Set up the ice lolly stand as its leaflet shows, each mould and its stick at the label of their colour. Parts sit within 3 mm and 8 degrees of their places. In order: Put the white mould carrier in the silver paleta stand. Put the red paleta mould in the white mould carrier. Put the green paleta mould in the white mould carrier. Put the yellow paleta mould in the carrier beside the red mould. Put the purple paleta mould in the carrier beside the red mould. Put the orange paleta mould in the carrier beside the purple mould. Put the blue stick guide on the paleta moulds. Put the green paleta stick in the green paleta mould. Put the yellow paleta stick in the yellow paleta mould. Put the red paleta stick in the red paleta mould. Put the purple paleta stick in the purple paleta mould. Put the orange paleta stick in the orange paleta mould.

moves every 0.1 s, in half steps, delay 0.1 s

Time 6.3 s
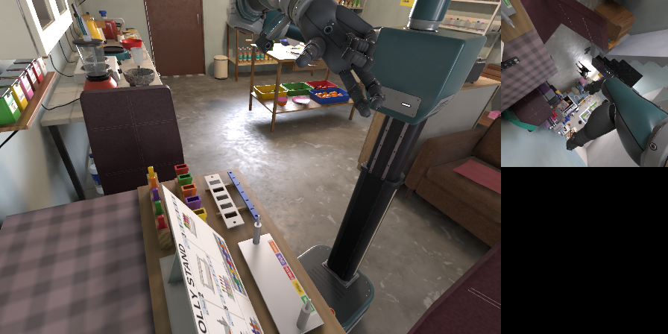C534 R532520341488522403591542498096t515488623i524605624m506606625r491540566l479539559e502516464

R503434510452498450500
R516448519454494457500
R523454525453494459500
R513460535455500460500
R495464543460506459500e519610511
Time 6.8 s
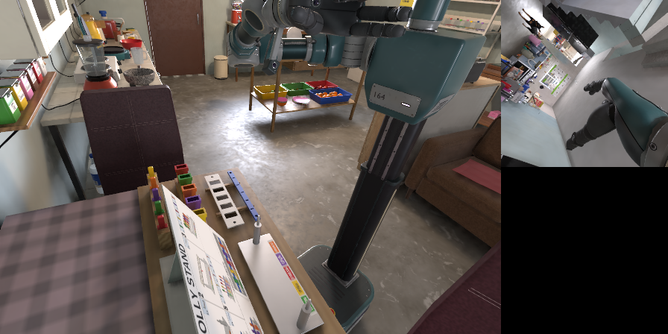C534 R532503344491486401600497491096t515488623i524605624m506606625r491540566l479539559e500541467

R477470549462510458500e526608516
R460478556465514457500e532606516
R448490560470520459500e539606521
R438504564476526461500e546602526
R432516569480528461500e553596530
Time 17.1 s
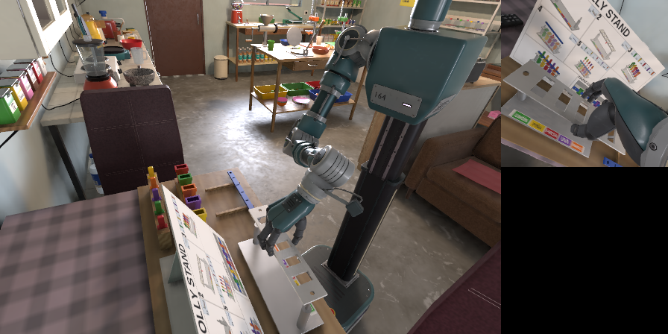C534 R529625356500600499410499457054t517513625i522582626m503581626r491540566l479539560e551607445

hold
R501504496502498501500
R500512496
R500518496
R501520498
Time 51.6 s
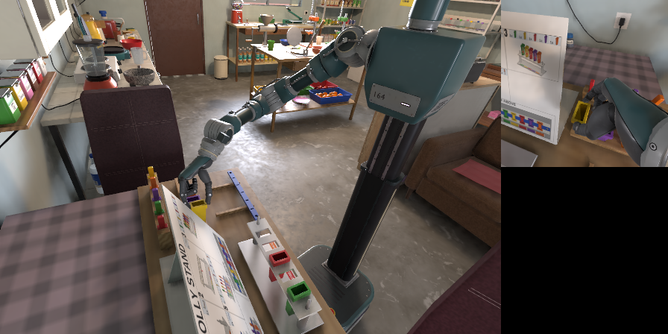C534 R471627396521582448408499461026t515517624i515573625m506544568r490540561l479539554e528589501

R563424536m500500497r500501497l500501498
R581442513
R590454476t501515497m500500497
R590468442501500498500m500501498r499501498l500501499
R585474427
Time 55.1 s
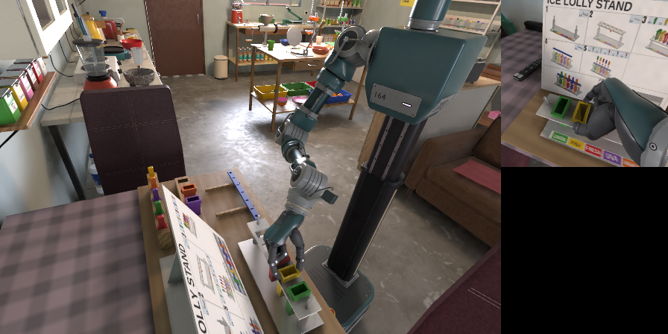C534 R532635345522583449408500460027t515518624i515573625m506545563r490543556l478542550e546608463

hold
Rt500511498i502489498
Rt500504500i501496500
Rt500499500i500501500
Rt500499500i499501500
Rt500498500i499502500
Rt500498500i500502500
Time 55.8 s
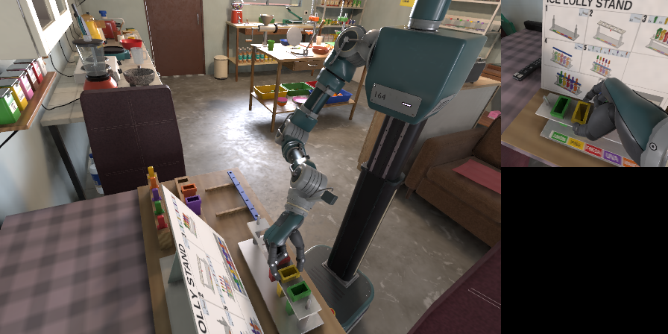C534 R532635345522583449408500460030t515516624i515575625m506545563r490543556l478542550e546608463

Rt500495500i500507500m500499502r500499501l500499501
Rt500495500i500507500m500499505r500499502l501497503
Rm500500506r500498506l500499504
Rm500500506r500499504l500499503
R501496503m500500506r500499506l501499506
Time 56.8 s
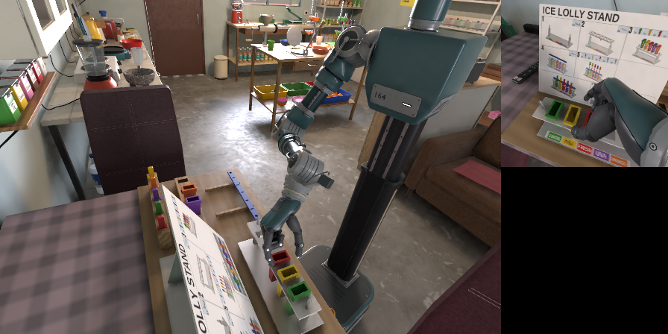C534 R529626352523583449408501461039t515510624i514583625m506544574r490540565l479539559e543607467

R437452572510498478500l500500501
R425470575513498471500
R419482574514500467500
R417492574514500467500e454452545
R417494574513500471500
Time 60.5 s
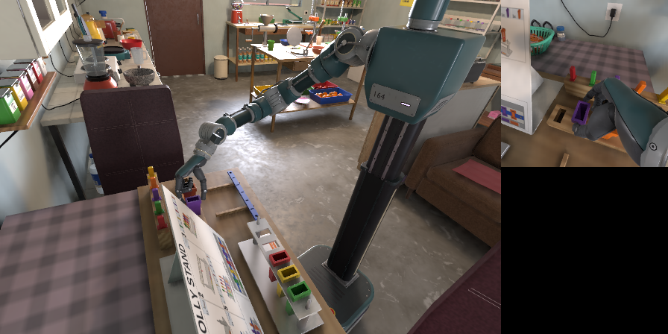C534 R464639409521583448408499461030t515515624i515577625m506544574r490540566l479539560e533591504

Rt500501500i500498500
Rt501507499i501493499m500500499r500500499l500501499
Rt501512498i501488497m500500497r500500497l501500497
Rt501514498i502486497
R503484499t501515498i502485497m500500497r500500497l501500497
R504460500m500500497r500500497l501500497
R507430498m500500497
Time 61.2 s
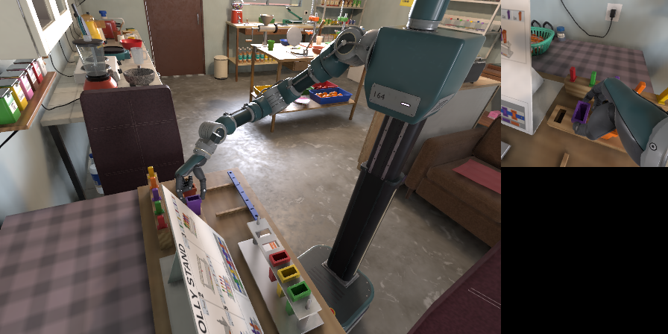C534 R464637409521583448408499461026t515518624i516573625m506544570r490540562l479539556e533591505

R512408496m500500497r500500497l500500498
R529404481m500500497r500500497l500500498
R554416463
R578436446m500500497r500501498l500501498e496502492
R589454437
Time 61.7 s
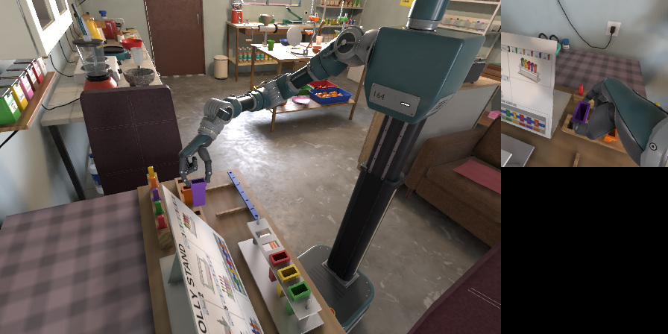C534 R471616404521583448408499462026t515518624i516573625m506544566r491540558l479539553e530587508

R593468432
R596478431m500501498r499501499l500501499
R596484431
R596488431
R596488431r500501499l500501499
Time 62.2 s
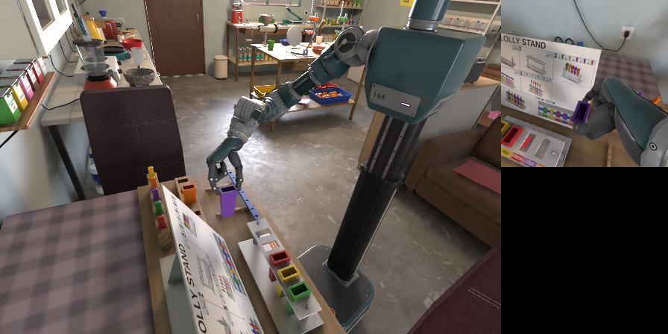C534 R495609387521583448408499461026t515518624i516573625m506545563r490542557l479541551e533594499

R598488432502498501500
R595492433
R590498435e521528433
R575512449501500498500e523524451
R550526468
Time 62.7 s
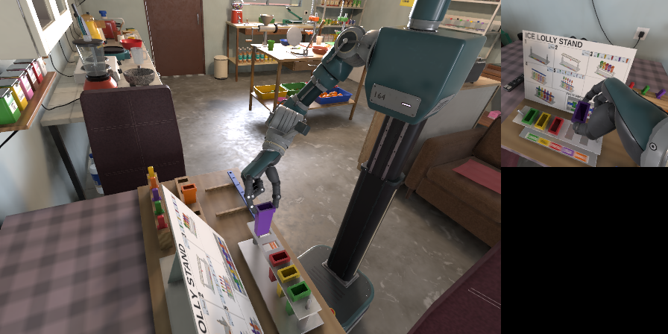C534 R519608370522583449408500461026t515518624i516573625m506545562r490542556l478542551e538603481

R527528484
R511516493
hold
R503500499
hold
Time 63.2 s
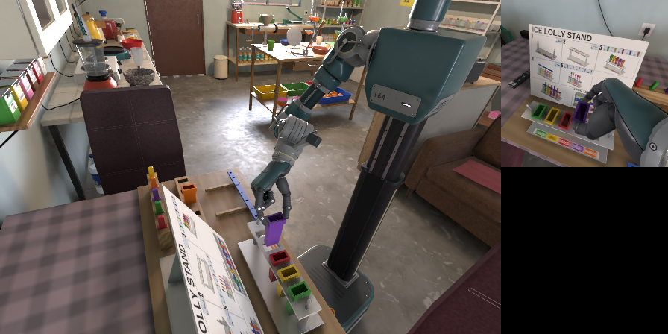C534 R523612367522583449408500461026t515518624i516573625m506545562r490542556l478542551e542606478

hold
R502504501
R500512500500502500500
R500520500
R503526499
R503532499
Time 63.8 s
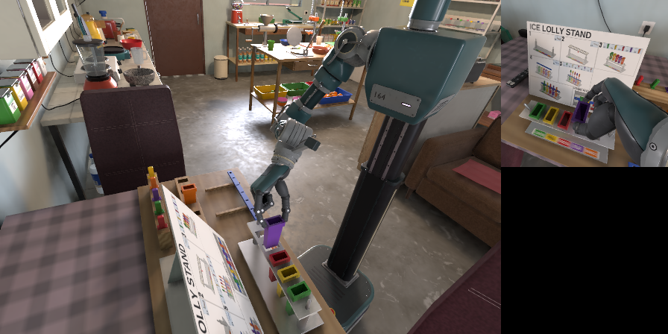C534 R523615367522583449408501461026t515518624i516573625m506545562r490542556l478542551e543607478

R503544499
R504556500
R504564500
R503560499
R503548499
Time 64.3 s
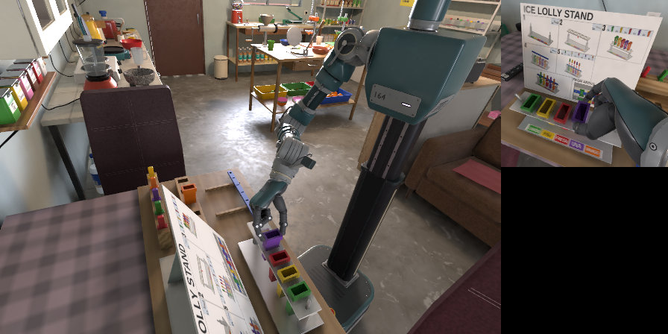C534 R523629366522583449408501461026t515518624i516573625m506545562r490542556l478542551e547609481

R502534501e504500508
R502520501
hold
hold
hold
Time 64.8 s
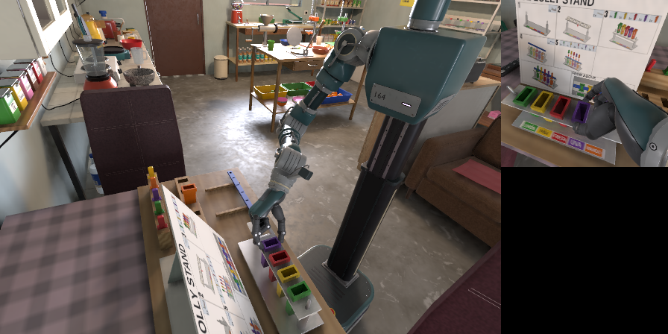C534 R523635367522583449408500461027t515518624i516573625m506545562r490542556l478542551e549609482

Rt501508499i500493499
Rt501500500i500499500
Rt500499500i500501500
Rt500498500i501502500
Ri500502500
Rt500498500i500503500
Rt500494500i500507500m500499504r500500503l500499503
Rt500495500i500506500m500499506r500499504
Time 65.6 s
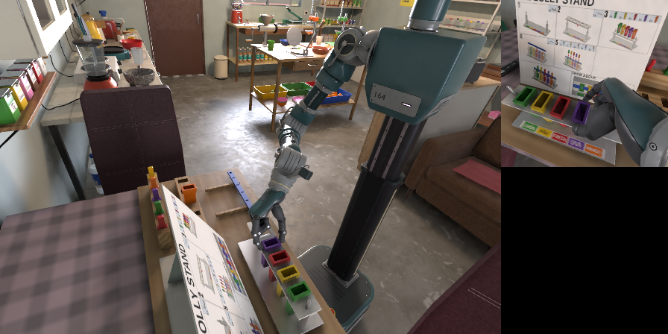C534 R523635366522583449408500461032t515514625i516577625m506545563r490542556l478542551e549609482

Rm500500507r500497504l501498506
Ri499502500m500500506r500499505l500499503
R500488506m500500506
R496470518r500500504l500500502
R485448535501500498500r500500502
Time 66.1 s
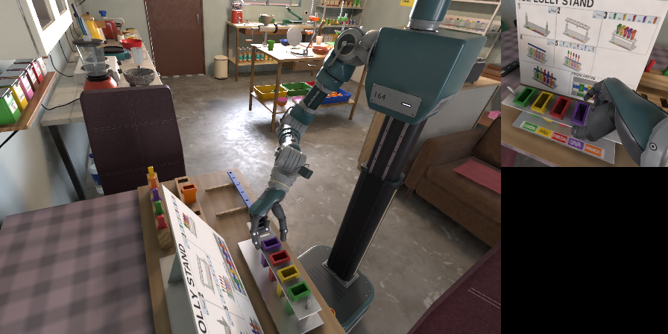C534 R522634367522583449408500461039t515510625i515583625m506544573r490541563l478540556e549609483

R474432548503500497500r500500502
R459432559508498495500l501500502
R444442565512498490500r500500501
R430458568518498485500e432440539
R419472568523496483500
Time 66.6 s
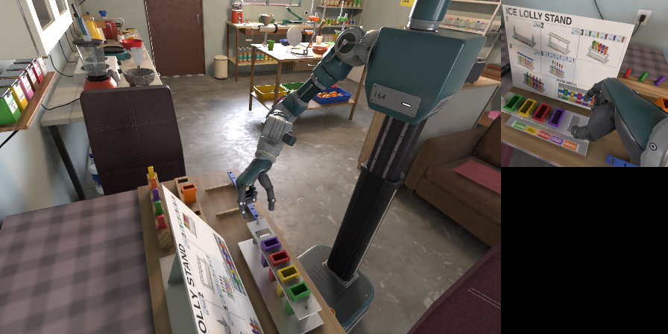C534 R512619382527585454408508461039t515510625i515583625m506544574r490540566l479539559e539602491

R413484568525496486500
R414490566524496488500
R415492567522498493500
R415492567517498500500
R415492567514498509500
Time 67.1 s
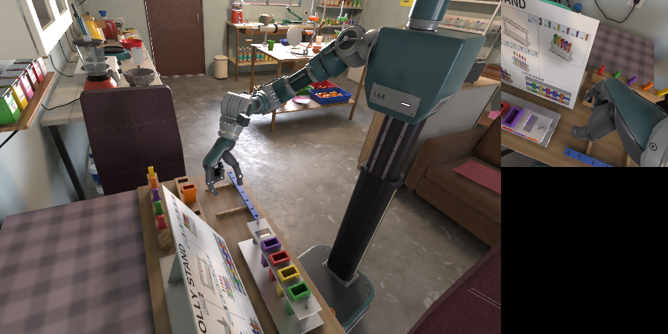C534 R490616400537589472411525462039t515510625i515583625m506544574r490540566l479539559e525588497

R417492567511498517500
R419494568508498524500
R421498569506498530500
R424510566505498532500
R433526558504498529500
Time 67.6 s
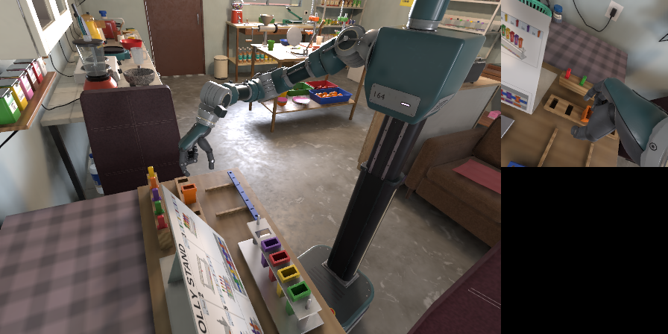C534 R467615418520596480408511462039t515510625i515583625m506544574r490540566l479539559e523580506

R452542542502500522500
R475548523501500513500
R491538507500500506500
R500520500
hold
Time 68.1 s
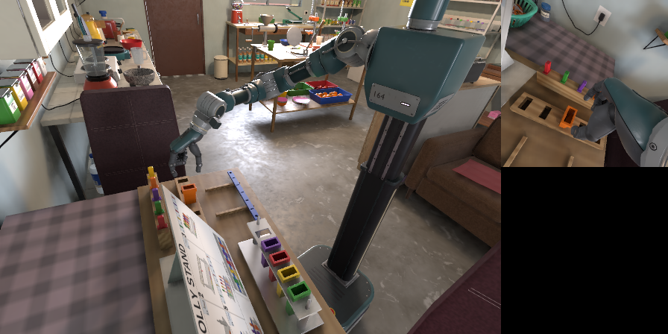C534 R457625425507598482408500461039t515510625i515583625m506544574r490540566l479539559e526580511

hold
hold
R505516498
R507534494
R508546490
R506546489
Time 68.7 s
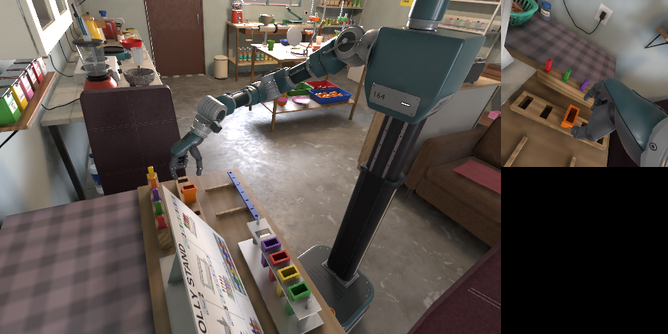C534 R457629425507598482408500462039t515510625i515583625m506544574r490540566l479539559e527582510

R507542492
R507534494
R506520496
R503508497502498501500
hold
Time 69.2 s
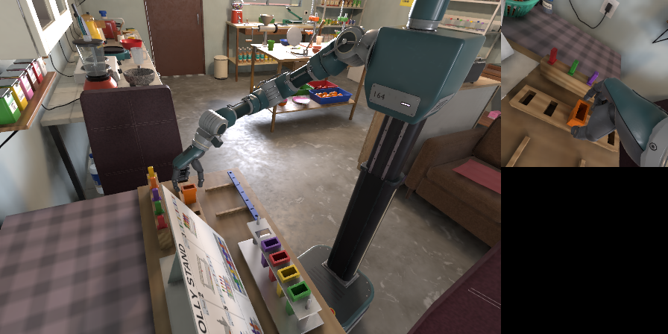C534 R458638423507598482408500461039t515510625i515583625m506544574r490540566l479539559e529586507

R503498499500500500500
Rt500502500i500497500
Rt500504500i500495500
Ri500495500
Rt500504500i500495500
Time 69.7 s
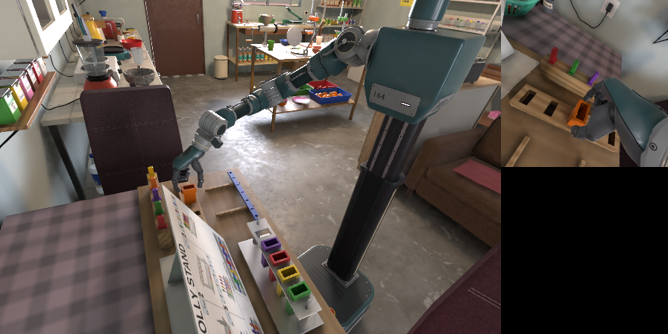C534 R458639423507598482408500461036t515511625i515581625m506544574r490540566l479539559e529586507

Rt500504500i500495500
Ri500495500
Rt500504500i500495500
Rt500500499i500499500
Rt500506499i501494499m500500499r500500499
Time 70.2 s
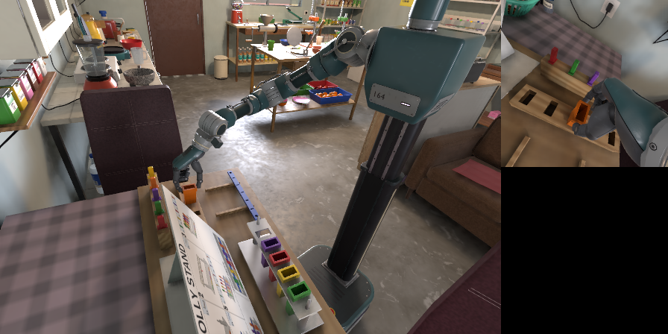C534 R458639423507598482408500461029t515516625i515574626m506544574r490540566l479539559e529586507

Rt500511499i501489498m500500497r500500497l500500497
R504494501t501515498i502486497
R504472501m500500497r500500497
R504444500t501515498i502485497m500500497r500500497l501501498
R512418492i501485497m500500497l501501498
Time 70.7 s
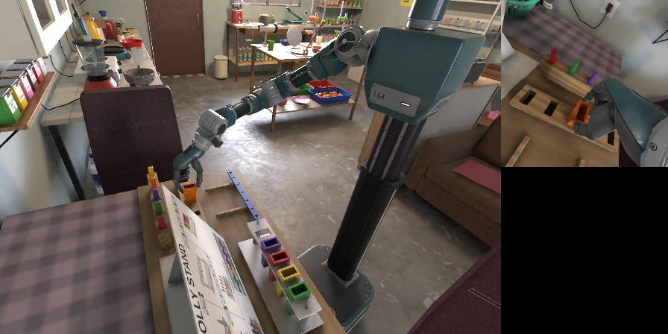C534 R458637423507598482408500461026t515517624i516573625m506544571r490540563l479540557e529585508

R523404483m500500497r500500497l501501498e481470510
R546406468m500500497r500500497l500500498e482476502
R567420452
R580434440m500500497r500501497l500500498
R586444436
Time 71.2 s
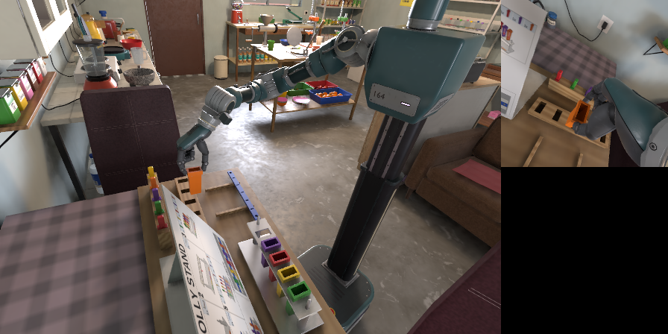C534 R466615417507598482408499461026t515517624i515573625m506544566r490540559l479540553e525580509

R589452433
R589454433m500501498r499501499l500501499
R589454433
R591458434
R593464432r500502499
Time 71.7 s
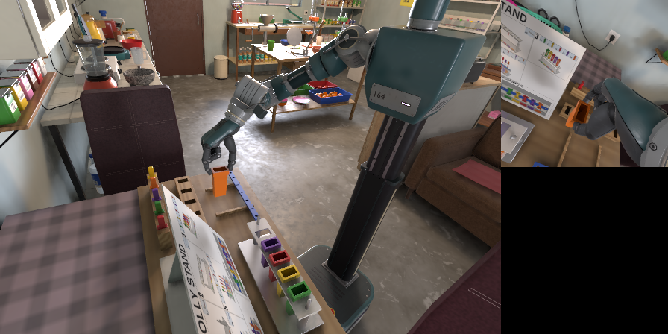C534 R488603400507598482408499461027t515517624i515573625m506545563r490542556l478541551e522585495

R594470430
R595486429e500520413
R592506432e510522421
R574538444e523528449
R556564459e530530477
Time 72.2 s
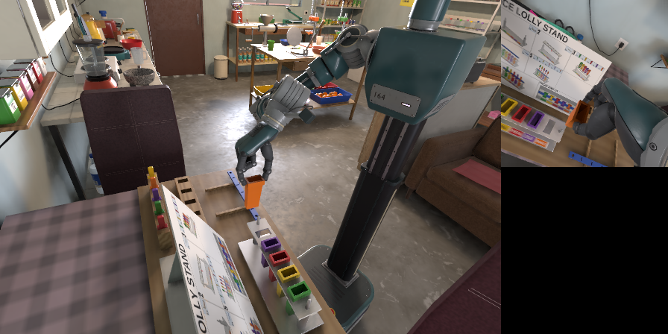C534 R510597384507598482408500461027t515517624i515573625m506545563r490543556l478542551e523591473

R531572480
R514558492
R504534500
hold
hold
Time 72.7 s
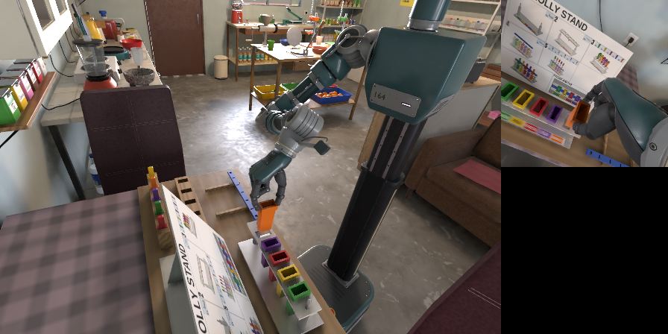C534 R519612377507598482408500461027t515517624i515573625m506545563r490543556l478542551e529597472

R503498499
hold
R499502497501500498500
R498508495501500496500
R498514495
R501520498
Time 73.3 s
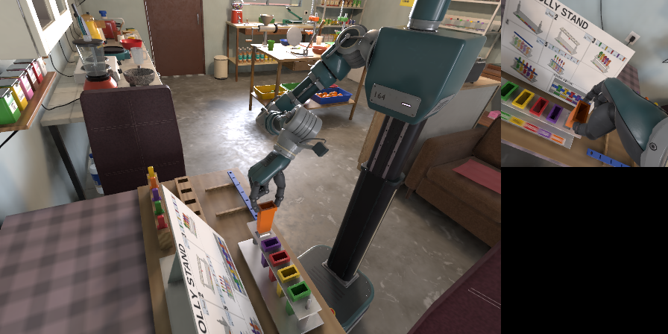C534 R519613377508598483408501461027t515517624i515573625m506545563r490543556l478542551e529597472

R502528501
R504536500
R504552500
R503562499
R502564501
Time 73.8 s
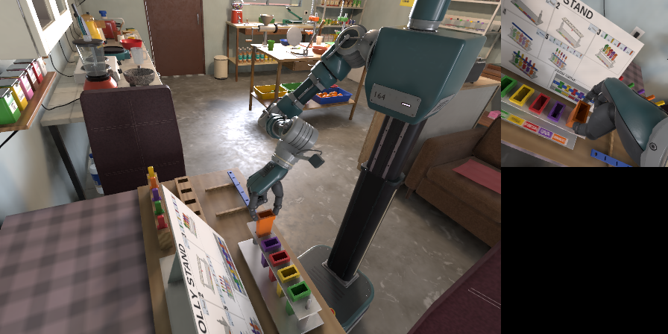C534 R518621376509598483408502461027t515517624i515573625m506545563r490543556l478542551e531599474

R502554501
R504540500
R503526499
R503514499e498498506
hold
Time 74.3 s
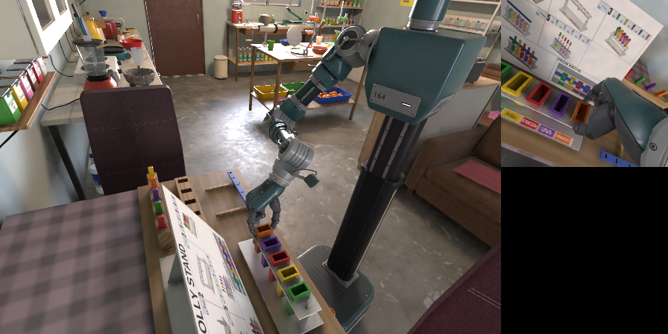C534 R518634376509598483408502461027t515517625i515573625m506545563r490543556l478542551e535602477

hold
hold
Rt501508499i501493499
Rt500499500i500499500
Ri500501500
Rt500499500i500502500
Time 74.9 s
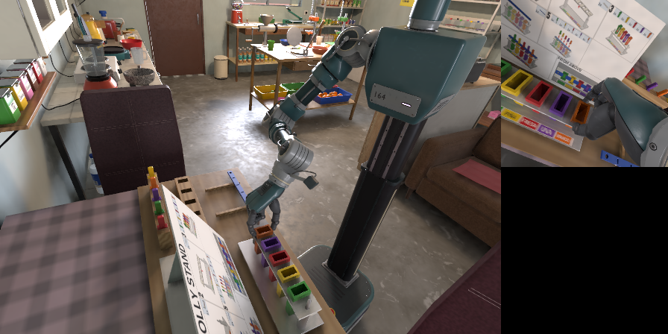C534 R518635376509598483408502461029t515515625i515573625m506545563r490543556l478542551e535601477

Rt500499500i500502500
Rt500498500i500503500
Rt500493500i500508500m500499504r500498504l500499502
Rt500495500m500499506r500499503l500498505
Rt500498500m500500506r500498507l500499504
Ri500502500m500500506r500500504
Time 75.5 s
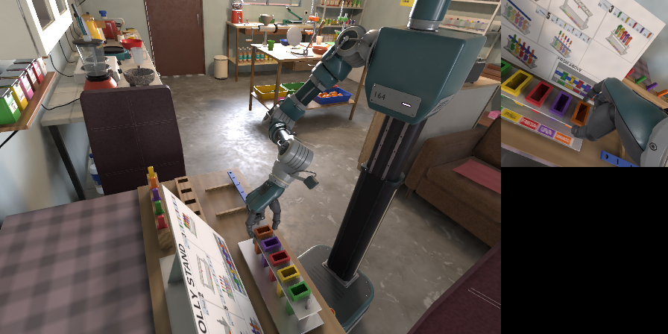C534 R518635376509598483408502461038t515510625i515581625m506544566r490542558l478540553e535601477

R502488501m500500505r500500504l500500502
R500466506m500499504r500500502
R497448509m500500503r500500502
R497446509l501500502
R500460506r500500502
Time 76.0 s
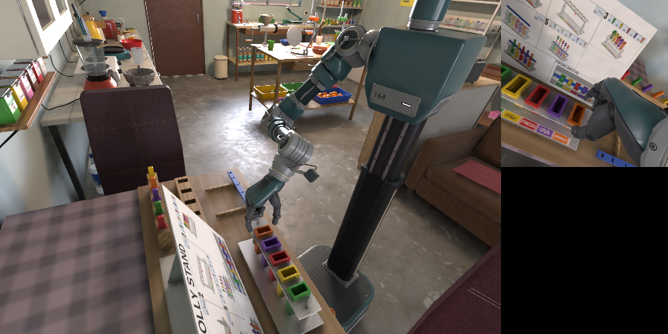C534 R518629377509598483408502461038t515510625i515583625m506543574r490541564l478540557e533600477

R501480503r500499501
Rr500499501
Rl500499501
hold
Rt500499500i501502500
Rt500495500i502507501m499500511
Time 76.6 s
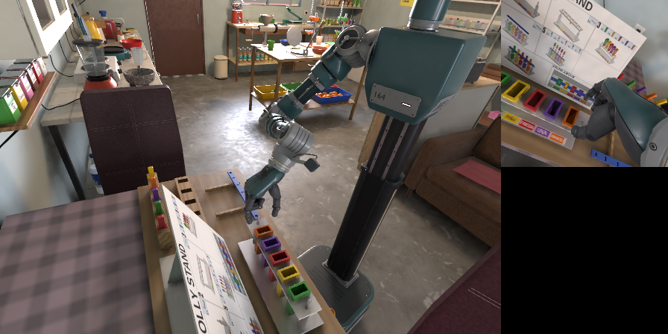C534 R517624378509598483408502461038t515510625i515583625m506544574r490540566l479539559e532599477

Rt500487501i505513501m498513534
Rt500481499i506519499m499543547
R504498500t500483498i506513499m501558538
Ri504509498m502547517
Rm501526502
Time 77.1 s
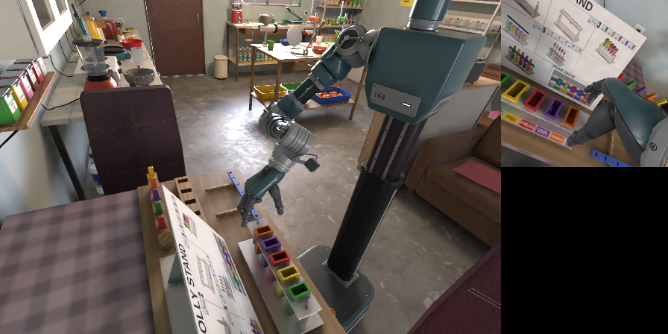C534 R517624378509598483408502461092t515490624i522603625m505590626r490540566l478539559e532599477

hold
Rm500504499
Re511508500
Re537530492
R503500499e563546485
